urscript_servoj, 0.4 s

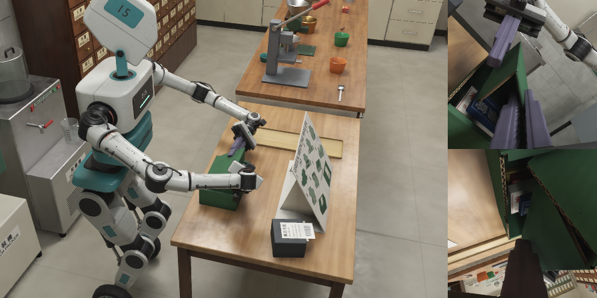R joints 72 25 -79 50 139 -76 -59, 555 -27 919, -19 87 -46, -88 6 47, 0. L joints 50 32 -57 65 142 -75 -38, 495 34 922, -17 -98 -11, -54 0 84, 8. Torso joints 340. Base. Camera 776 -1470 2033, -17 80 -58, 98 22 2
servoj([1.2650, 0.4416, -1.3749, 0.8798, 2.4272, -1.3263, -1.0309]) # right
rq_move(255) # right
servoj([0.8654, 0.5651, -0.9924, 1.1260, 2.4780, -1.3122, -0.6562]) # left
rq_move(239) # left
set_torso([0.340])
set_base([0.000, 0.000, 0.0000])

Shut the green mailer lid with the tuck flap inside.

servoj([1.2390, 0.4180, -1.3754, 0.8349, 2.4159, -1.3375, -1.0678]) # right
servoj([0.8793, 0.5061, -1.0073, 0.9952, 2.5030, -1.3724, -0.5725]) # left
rq_move(255) # left
set_base([0.000, 0.000, -0.0002])
